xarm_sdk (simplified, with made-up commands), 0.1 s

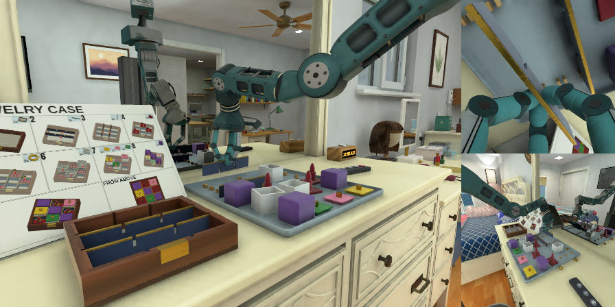R 629 131 95, 0 16 -99, -59 79 13, 1, tips 0 -7 151, 11 6 152, -6 3 151. Base. Camera -12 586 238, 79 -59 -15, -60 -80 -2
arm.set_servo_cartesian([628.7, 130.8, 94.7, 172.5, 5.2, -143.9])
arm.set_gripper_position(6)
arm.move_thumb(0.0, -6.8, 151.1)
arm.move_index(11.0, 6.4, 152.3)
arm.move_middle(-5.9, 3.4, 150.6)
base.move(0.0, 0.0, 0.0)

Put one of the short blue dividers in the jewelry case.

arm.set_servo_cartesian([599.4, 171.3, 111.5, 173.7, 4.3, -132.3])
arm.set_gripper_position(14)
arm.move_thumb(0.0, 6.0, 143.2)
arm.move_index(-10.0, -5.6, 138.3)
arm.move_middle(10.0, -5.6, 138.7)
base.move(0.1, 0.0, 0.0)
